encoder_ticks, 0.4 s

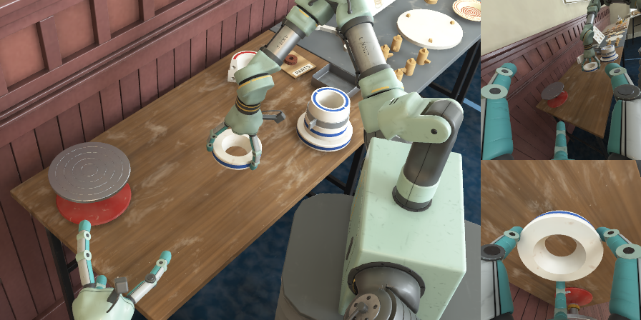R joints -38 129 14 126 -104 54 142, 399 -359 99, 12 -3 -99, 17 99 -1, 121, tips 0 -71 148, 59 33 147, -59 34 147. L joints 45 40 -3 99 -89 96 -152, 496 198 347, 15 -99 -7, -98 -15 10, 142, tips 0 82 147, 71 -41 147, -71 -41 147. Torso joints 323. Base. Camera 212 762 1231, 11 -69 -72, -97 -22 6
1614,3511,2205,3485,866,2663,3666,121,0,-71,148,59,33,147,-59,34,147,2555,2500,2018,3174,1035,3137,323,142,0,82,147,71,-41,147,-71,-41,147,323,0,0,2048

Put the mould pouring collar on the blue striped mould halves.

1976,3420,1892,3543,884,2740,3547,107,0,-56,150,38,22,148,-37,22,149,2556,2500,2017,3173,1035,3138,322,142,0,82,147,71,-41,147,-71,-41,147,323,0,0,2048
